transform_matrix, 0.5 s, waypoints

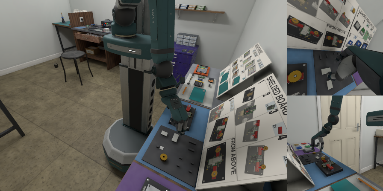R 349 426 70, -7 8 -99, 70 72 1, 22, tips 15 21 124, 15 72 125, 6 43 74. Base. Camera 742 462 483, -73 -35 -58, -46 89 4
matrix: -0.712 0.699 -0.070 0.349 0.694 0.715 0.079 0.426 0.105 0.008 -0.994 0.070; gripper: 0.022; thumb: 0.015 0.021 0.124; index: 0.015 0.072 0.125; middle: 0.006 0.043 0.074
base: 0.000 0.000 0.000

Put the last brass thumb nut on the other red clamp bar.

matrix: -0.716 0.698 0.009 0.452 0.698 0.716 0.005 0.421 -0.003 0.010 -1.000 0.050
